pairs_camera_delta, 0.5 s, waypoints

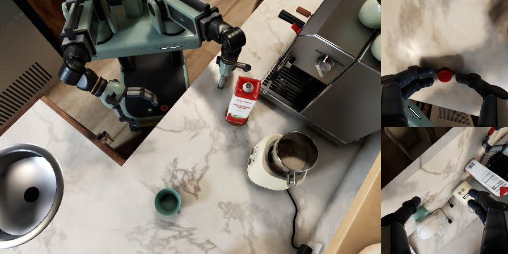R -153 -49 831, 77 45 45, 62 -67 -41, 93, tips 0 -56 146, 12 54 147, -12 54 147. L 134 -191 1001, 1 31 95, -34 89 -29, 37, tips 0 28 130, 12 -26 131, -12 -27 130. Camera 894, -1 -32 -95

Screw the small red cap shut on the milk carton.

R: position x=+0 y=+0 z=+0 grip=+1 thumb thumb_x=+0 thumb_y=+0 thumb_z=+0 index index_x=+0 index_y=+0 index_z=+0 middle middle_x=+0 middle_y=+0 middle_z=+0 | L: position x=+0 y=+1 z=+3 rotation rx=-0.1 ry=+0.0 rz=+0.0 grip=+1 thumb thumb_x=+0 thumb_y=+0 thumb_z=+0 index index_x=+0 index_y=+0 index_z=+0 middle middle_x=+0 middle_y=+1 middle_z=+0
